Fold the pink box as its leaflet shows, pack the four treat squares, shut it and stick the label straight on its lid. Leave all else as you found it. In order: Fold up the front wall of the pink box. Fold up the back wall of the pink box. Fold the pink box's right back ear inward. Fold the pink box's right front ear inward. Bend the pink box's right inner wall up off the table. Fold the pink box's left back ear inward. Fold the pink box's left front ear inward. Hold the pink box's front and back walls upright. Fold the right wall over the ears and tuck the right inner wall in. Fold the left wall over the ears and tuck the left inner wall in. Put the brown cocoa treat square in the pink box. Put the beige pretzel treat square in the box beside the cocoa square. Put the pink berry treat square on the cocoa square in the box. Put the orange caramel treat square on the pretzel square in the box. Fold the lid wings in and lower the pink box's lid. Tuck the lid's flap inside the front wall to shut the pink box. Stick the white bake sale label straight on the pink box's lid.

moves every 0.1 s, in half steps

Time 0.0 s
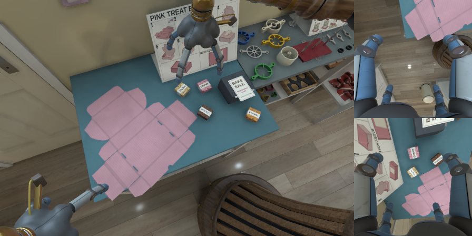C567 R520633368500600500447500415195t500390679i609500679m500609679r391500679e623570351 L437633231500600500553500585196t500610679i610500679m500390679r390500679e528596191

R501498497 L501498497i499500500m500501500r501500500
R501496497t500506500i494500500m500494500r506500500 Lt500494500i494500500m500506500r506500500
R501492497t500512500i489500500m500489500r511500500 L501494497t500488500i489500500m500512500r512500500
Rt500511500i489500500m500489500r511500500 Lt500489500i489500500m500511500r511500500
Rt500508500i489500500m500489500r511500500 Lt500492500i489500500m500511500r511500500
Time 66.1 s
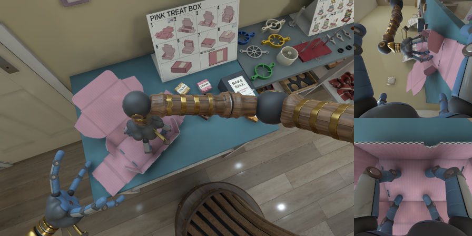C567 R474684310500600500400500494092t500445679i556500678m499557678r441500678e578623313 L436660266566498575554571455196t500637659i638500662m500363662r362500662e483640172

L544512562504502494500
L558508572e519506510
L564504572
L556500562
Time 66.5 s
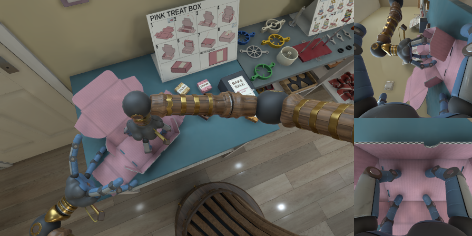C567 R474684310500600500400500494092t500445679i556500678m499557678r441500678e578623313 L447662281567495574555570455196t500637659i638500662m500363662r362500662e486641175

L545496549
L533488536
L525482525
L517474515
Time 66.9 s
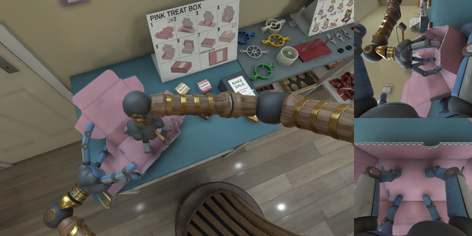C567 R474684310500600500400500494092t500445679i556500678m499557678r441500678e578623313 L455660289566495575555570455196t500638658i638500662m500363662r361500661e490642176

L512474508t500498501i495500503m500505503
L505486502i488500506m500511506
R505526496 L501498497i487500508m500513508
L499502496t500499501i489500507m500511507
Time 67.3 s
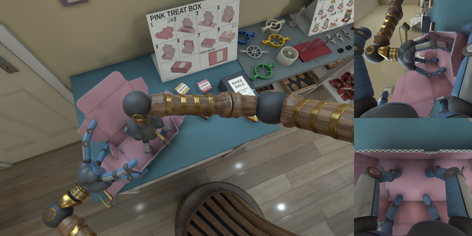C567 R474684310500600500400500494092t500445679i556500678m499557678r441500678e578623313 L456657290566495575555570455196t500637658i628500667m500372667r361500661e492643176

L499504496i489500508m500510507
L499504496t500499501i494500504m500506504r502500502
L499504496t500495503i492500503m500508503r509500506
L497504497t500490506i486500504m500515505r517501510
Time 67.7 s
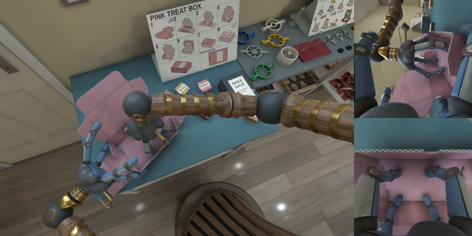C567 R474684310500600500400500494092t500445679i556500678m499557678r441500678e578623313 L455657289566495575555570455196t500635660i618500674m500382674r363499663e491643176

L497506497t500488506i482500505m500518505r519501510
L499504496m500514504r514501507
L499502498t500483511i480500507m500520507r521501508
L499502498t500484510m500516506
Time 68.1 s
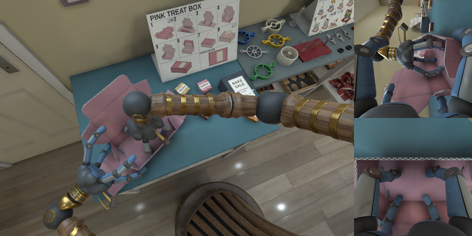C567 R474684310500600500400500494092t500445679i556500678m499557678r441500678e578623313 L455659288566495575556570455196t500624667i598500680m500402680r379499671e491643176

Lt500485509i487500505m500513505r516501506
Lt500487507i491500503m500509503r514501506
Lt500488506i492500501m500507501r515501507
Li495500499m500505499r515502507
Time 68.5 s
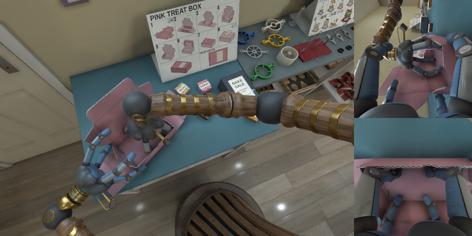C567 R474684310500600500400500494092t500445679i556500678m499557678r441500678e578623313 L454659288567495574555570455180t500616674i583500685m500417685r386499674e490643176

Lt501488506i501500497m500500497r514503507
R505522496 L503496503t501491505i510500497m500491497r508503505
R505516496 L503498503t501492504i512500497m500488497r506504503
R505500496 L503500503t501494503i511500498m500488497r505504502
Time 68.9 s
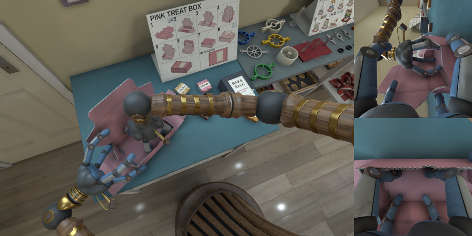C567 R474684310500600500400500494089t500446678i554500678m499554678r443499678e578623313 L454660287567496574555570455185t500616675i589500682m500412682r385498676e490643176

R505476496 L503502503i508500499m500492498r504503502
R503448497m500499500 Lt500495503i506500499m500494499
R503426497i502499500m500500501e487476522 Lt500496502m500496499r502503501
R507416502t500504500i496500500m500497500r504500500e490472530 Lt500497501i503500499m500497499
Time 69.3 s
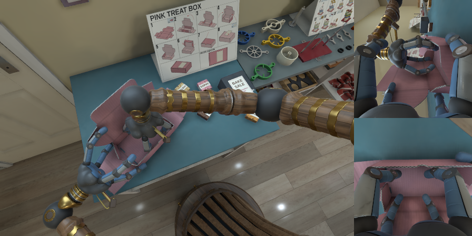C567 R474675310500600500400500494088t500446679i553500679m500554679r445500679e578621315 L454660288567495574555570455192t500615677i597500680m500403680r385498676e491643176

R522410513t500510500i490500500m500491500r510500500e502460551 Lr503503501
R539414528496500501500t500512500i489500500m500488500r512500500e528446573 Lt500498500
R559436546490500508500t500512500i489500500m500488500r512500500e564464561 Lm500499500
R575460561484500513500t500512500i488500500m500488500r512500500e593496528 Li501500500m500499500
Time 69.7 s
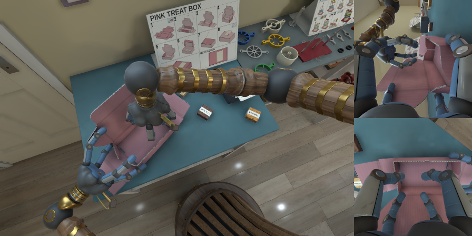C567 R482658315497600498400496494065t500459679i543500679m500543679r456500679e585613327 L454660288566495575555570455193t500614676i599500680m500402679r386498676e491642176

R582480569478500515500t500505500i490500500m500490500r511500500e606518502 Lt500499501r502502501
R585490574477500518500t500505500i495500500m500495500r505500500e607524488
R585496574477500518500t500501500i499500500m500499500r501500500e600522482
R585496574477500518500t500502499i499500499m500499499r500500499e599502496
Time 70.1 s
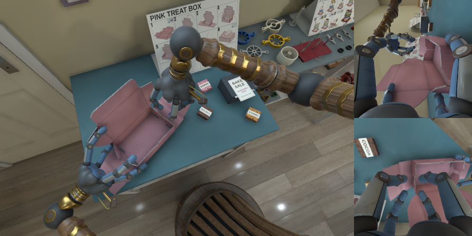C567 R499654330483597482402482496049t500466679i534500679m500535679r465500679e609618324 L455660288566495575555570455194t500615676i600500680m500401679r385498676e491643176

R582504573476500520500t500501500i499500500m500499500r501500500e595492497
R579520572474500521500t500501500i499500500m500498500r502500500e580504480
R571548562469500525500m500499500e556522461
R557570549468500528500i499500500
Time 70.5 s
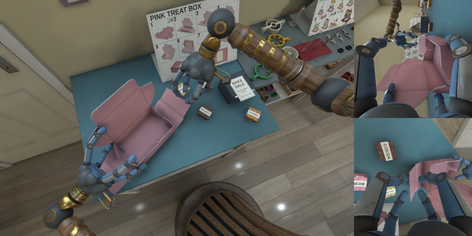C567 R516659345467587463406465501046t500467679i533500679m500533679r466500679e627620319 L455660288566495575555570455194t500615676i600500680m500401679r385498676e491642176

R534582527473500523500m500499500 Lm500499500
R514578509479500519500
R501558497485500512500
R498532494493500505500
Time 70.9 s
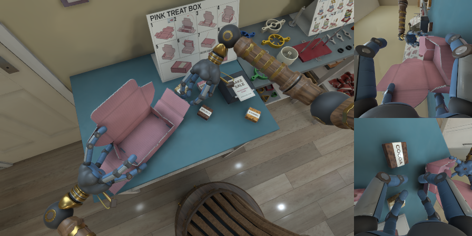C567 R520675348455572448413451508046t500467679i533500679m500533679r467500679e627626312 L455660288566495575555570455195t500615676i600500680m500400679r385498676e491642176

R499512496
hold
hold
hold
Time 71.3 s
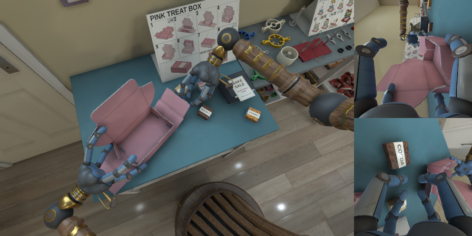C567 R520676348454572448413451509046t500467679i532500679m500533679r467500679e626626311 L455660288566495575555570455195t500615676i600500680m500400679r385498676e491642176

hold
hold
R501496497
hold
hold
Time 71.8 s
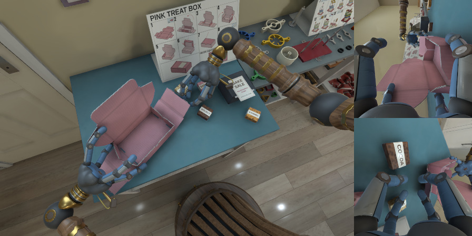C567 R520676348454572448413451509046t500467679i532500679m500533679r467500679e627626311 L455660288566495575555570455195t500615676i600500680m500400679r385498676e491642176

R495500491495500504500
R485500484490500508500
R474496478486498514500
R465492477483498517500
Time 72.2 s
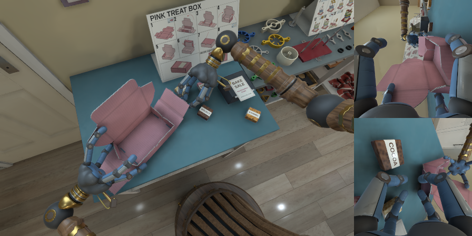C567 R516675345450564442417446512045t500467679i532500679m500532679r467500679e624627311 L455660288566495575555570455195t500615676i600500680m500400679r385498676e491642176

R458490475481500518500
R454490475481500516500e469498510
R451492474482500515500
R452496476484500513500
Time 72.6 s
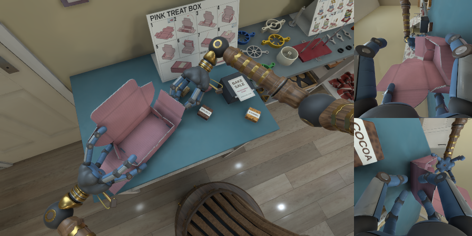C567 R505673340443549434424438520045t500467679i532500679m500532679r467500679e618627311 L455660288566495575555570455195t500615676i600500680m500400679r385498676e491642176

R452498471487500511500
R454494471492500507500
R462480468
R467466465504502499500
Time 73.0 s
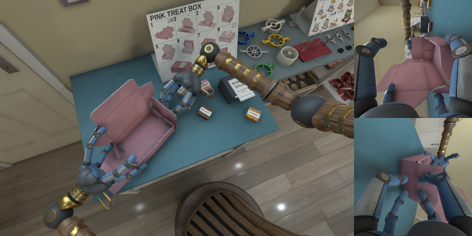C567 R496671334442543431426437523045t500467679i532500678m500532678r467500679e612628311 L455660288566495575555570455195t500615676i600500680m500400679r385498676e491642176

R470468462510502494500e502504495
R470476462513500490500t500498500i503500500m501503500r498500500e501500502
R477492479512500491500m501504500e494494511
R485506495508500493500i504501501m501505501
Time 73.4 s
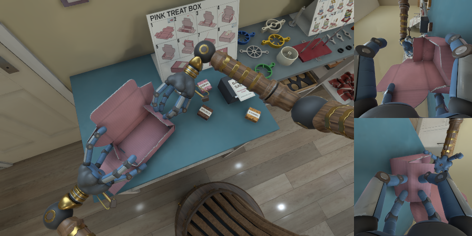C567 R490667328444553436422440518048t500466679i534500678m501534678r465500679e613629310 L454660288566495575555570455195t500615676i600500680m500400679r385498676e491643176

R494516500
R497522499498500501500i502501501
R502524499494500507500m499501501
R503524501489502511500i499498500
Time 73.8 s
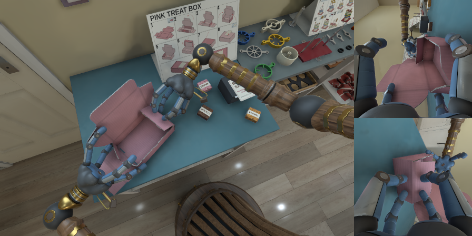C567 R490671329443549434424438519053t500465679i538502679m502538680r465500679e611629311 L454660288566496575555570455195t500614676i600500680m500400679r385498676e491642176

R503524501487502511500i498497500m497499500
R504524500487500511500i496497499m496498499
R504526500i495496499m496497499
R502526499502500499500i494496499m496495499
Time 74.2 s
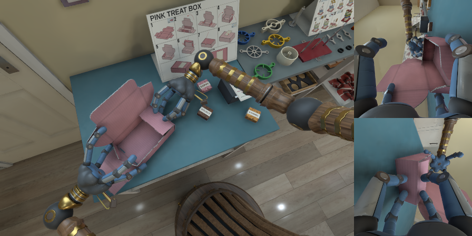C567 R490676329440540431428435524054t500465679i539503680m502539680r465500678e609630309 L455660288566495575555570455195t500614677i600500680m500400679r385498676e491642176

R501526497505500496500i493495498m495494498
R501528497506500493500i492494497m494493498
R499530496i489492496m492490497
R498530494506500493500i486491496m491487497
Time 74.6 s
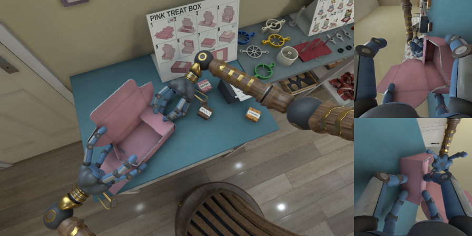C567 R490678330440541431428435524059t500465679i545508681m508544681r465500678e608629310 L455660288566496575555571455195t500614677i600500680m500400679r385498676e491642176

Ri483491495m491485496
Ri480489494m489482495
Ri478488493m487480494
Ri476487492m486478493
R496522491i474486491m485476492
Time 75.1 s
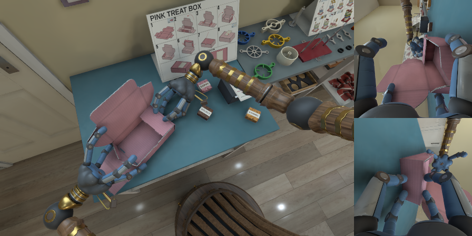C567 R490678330440541431428435524059t500465679i545508681m508544681r465500678e608629310 L455660288566496575555570455195t500614677i600500680m500400679r385498676e490642176

R494510490502500495500i472485490m484475492
R491498488501500497500i471484489m483473491
R494488490506500493500i471484488m483475490e507496506
R497480493515500488500i473486488m484477490r501502500e514494509
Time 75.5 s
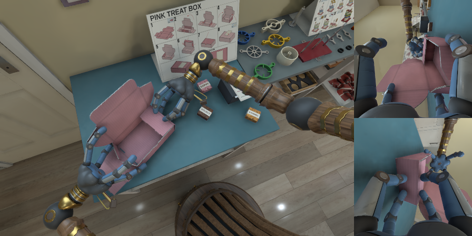C567 R489675329441541431427436524052t500464679i537499680m501535680r463497679e608629310 L454660288566495575555570455195t500614677i600500680m500400679r385498676e490642176

R496478491519500484500i475488489m485479490r503504500
R496482489522500481500m489485492r503505500
R494486490525500477500t500503499i486493492m491489493r504505499
R494488490527500477500i491496495m493493496r506506499
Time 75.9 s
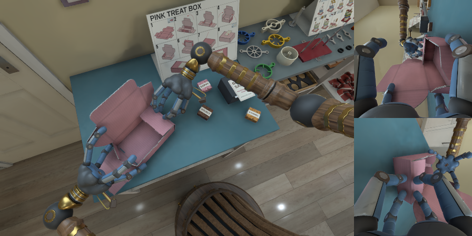C567 R488671328448559439419443514039t500464679i521491673m490523674r462498680e611628312 L454660288566496575555570455195t500614677i600500680m500400679r385498676e491642176

R494492490529500476500t500503500i496499498m496497499
R493494488529500476500i501502501m498501501r506505499
R493498488527498477500t500499500i505503502m500504502r505504498e487474537
R496500489527498475500i512507505m501507503
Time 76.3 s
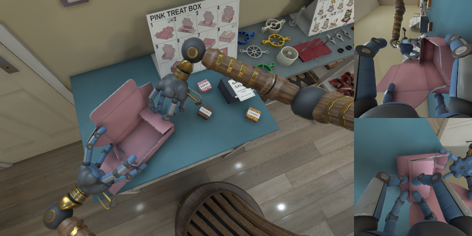C567 R487669327460579454410457504035t500467679i519491672m489521673r466502679e611624318 L454660288566496575555570455195t500614676i600500680m500400679r385498676e491643176

R496502489527498475500i515505506m503510504
R493504488527500477500i515507506m504512505r499498500
R493506488527500477500i514505505m505513506r497497500
R492510486525500477500i513505505m504513506r497497501
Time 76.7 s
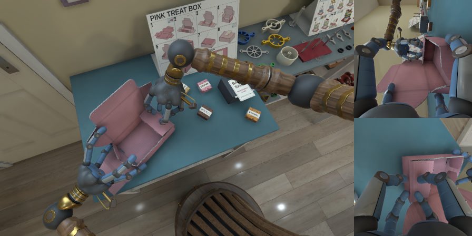C567 R487669327475593472404473497042t500465679i532499677m492527674r467501678e605618325 L454660288566496575555570455195t500615676i600500680m500400679r385498676e491643176

R495514487527498477500m505513507
R496518489528498474500m505515507
R496522491528500474500i497499499m506514507
R497520493528500474500i495499499m505509504e439470519
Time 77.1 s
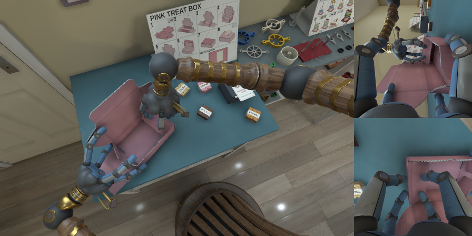C567 R486672325492599491401491493054t500465679i540501680m500539680r465500679e595613329 L454660288566495575555570455195t500615676i600500680m500400679r385498676e491643176

R498516494528500474500i495499499e433468515
R499516496528500474500i496499499m501498499e430472508
R499516496529500476500m498493497e430476502
R499514496529500476500i497499499m498493497
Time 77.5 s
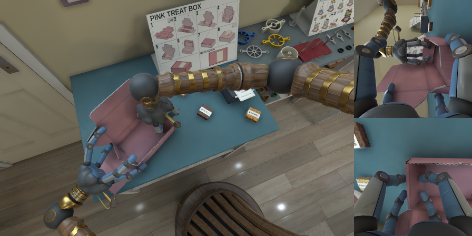C567 R486676325511599512401512493055t500465679i536501679m502540681r465500679e582607331 L455660288566495575555570455195t500614676i600500680m500400679r385497676e491643176

R498510494529500476500
R500508494528500478500i498498500e426468497
R500504494528500478500m499498499e423454502
R501502497528500478500e418450498
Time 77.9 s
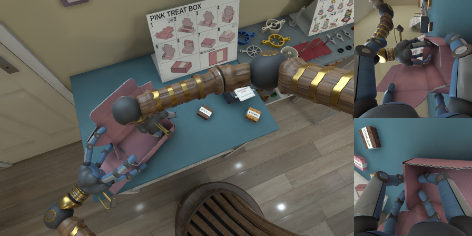C567 R486677325528591532405530498051t500465679i534500679m500536679r465500679e566601331 L455660288566495575556570455195t500615676i600500680m500400679r385497676e491642176

R499502498527498477500t500501500m500499500e417454489
R501500497527500477500e415458479
R501500497525500477500e418462472
R501500497524500480500i501500500e422466466
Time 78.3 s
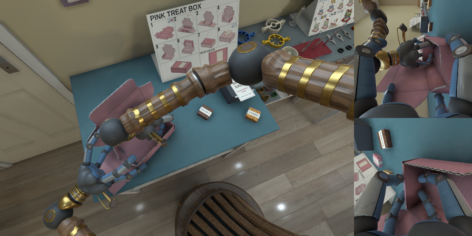C567 R486678326542576549411546505051t500464679i533499679m500535679r465500679e549591327 L454660288566495575555570455195t500615676i600500680m500400679r385497676e491643176

R502502499524500480500t500503499e426472458
R503504501524500480500e429480450
R502508499521500483500e440490450
R501508497516500487500t500504499e452496454
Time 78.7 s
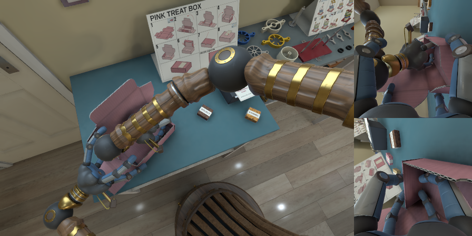C567 R486678326552560561419556513053t500462680i535500678m501535679r464499679e535587319 L454660288567495575555570455195t500615676i600500680m500400679r385497676e491643176

R502508499511500489500t500506498i500499501m499500500e465500460
R504510500510500492500t500508497m498500500r502502499e472502466
Rt500510496r503503499
R505508502t500511495m498501501r504505498
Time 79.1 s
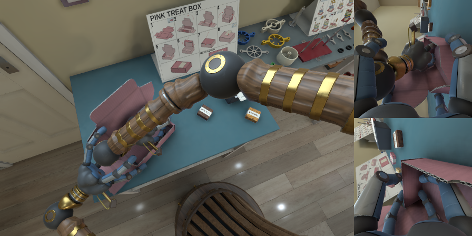C567 R486679326554555564421560516055t500459681i535500678m501534678r463497680e530585315 L454660288567495574555570455195t500615676i600500680m500400679r385497676e491642176

Rt500513494
Rt500514494i499498502r505506497
R505508502504502499500t500513494i501498503m498504502r503506498
R505506502496502506500r503507498e501490508
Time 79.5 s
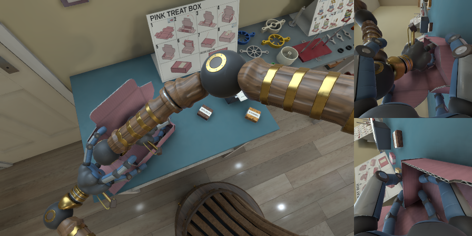C567 R486679326554556563421559515054t500460681i535500678m501534678r463497680e531585315 L454660288567495574555570455195t500615676i600500680m500400679r385497676e491642176

R504502500486500514500t500514493i502498503m497505502r503507497e511470534
R504500500479500519500i503498503r502507498e519458548
R504498499476502522500t500512494m499501500e530458555
R504494499475502523500m501499500
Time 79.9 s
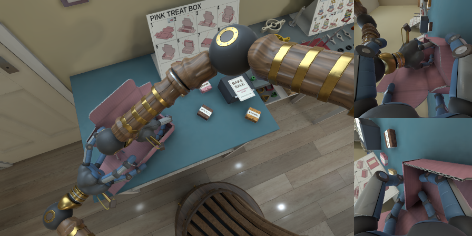C567 R486678326545571553413549507052t500466677i537500681m498538680r465504677e536576327 L454660288566495575555570455195t500615676i600500680m500400679r385497676e491643176

R501492497475500523500t500507497i501498500m502499499r499498501
R501494497482500515500t500505498i501498499r498496501e534490532
Rt500503500
Rt500501501i499498499r499498501
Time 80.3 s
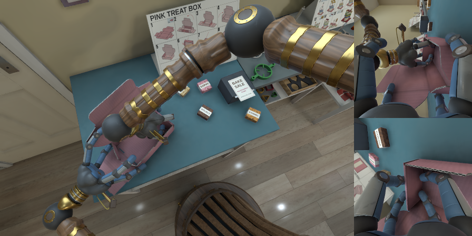C567 R486678326537582544409540502048t500469676i539500680m500537679r464501678e544573335 L454660288566496575555570455195t500615676i600500680m500400679r384497676e491643175

Rt500501501i499499499
Rt500500501i498499498
Rt500500501
Rt500499500
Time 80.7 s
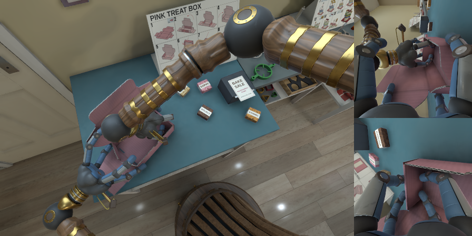C567 R486678325537582544409541502051t500467678i538499679m500537679r463500679e544573334 L454660288566495575555570455195t500615676i600500680m500400679r384497676e491643175

Ri498500499
Rt500499500
hold
hold
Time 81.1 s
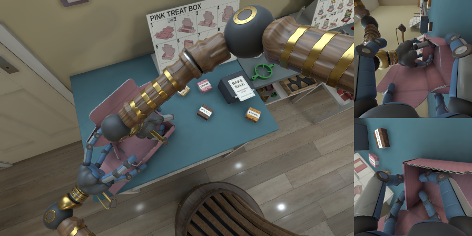C567 R486678325537582544409541502053t500464678i537499678m500537679r463500679e544573334 L454660288566495575555570455195t500615676i600500680m500400679r385497676e491643175

Ri498501500
R503500501498500501500t500499500i497501500m500497500r503500500
R503498501494500507500t500505498i493501498m500492497r508500497
R503498501489500511500t500513495i483500493m500482492r518500492
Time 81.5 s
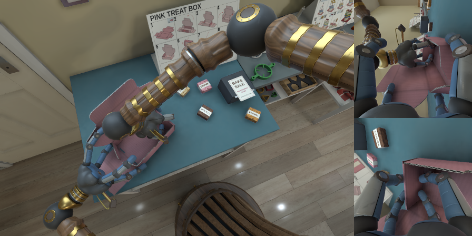C567 R486678325535584541408538500047t500465678i533500677m500533677r467500678e546573336 L454660288566495575555570455195t500615676i600500680m500400679r385497676e491642176

R505496502485500512500t500520491i475500487m500474487r526500486
R505496502485500512500m499480490r524500487
R504496500485500512500t500513494i488499495m499489496r521500489
R504498500485500512500i495497499m497495499
